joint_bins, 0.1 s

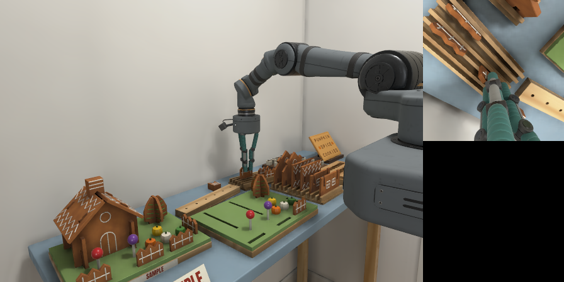R joints 45 -32 70 48 -20 72 66, 667 -227 70, 1 -1 -100, -99 16 -1, 13. Torso joints 854. Base. Camera -9 572 381, 72 -66 -19, -68 -73 -4

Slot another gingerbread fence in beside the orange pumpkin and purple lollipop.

133 120 116 140 127 130 129 16 128 128 128 128
